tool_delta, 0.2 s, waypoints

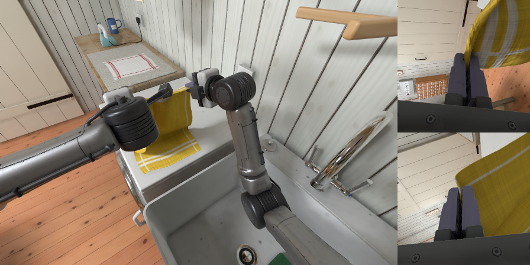R -18 292 485, -58 37 73, 21 93 -30, 3. L -197 273 363, -48 37 79, 21 93 -31, 2. Base. Head -25 45. Camera 1435, 0 71 70, 100 0 0

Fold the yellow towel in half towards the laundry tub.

R497457475521500499502 L499457474521500501499 B500500500 E500500
